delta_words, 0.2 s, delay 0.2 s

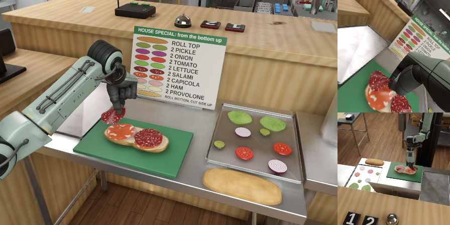R -145 486 772, 0 100 1, 21 -1 98, 0, tips 20 41 147, 23 62 148, 8 54 76, -13 51 67. Base. Camera 609, 2 54 84, 100 -4 0

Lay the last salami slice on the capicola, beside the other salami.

R right 21 down 33 near 26 tipnear 1t501508498i501494498m500500501r500500500
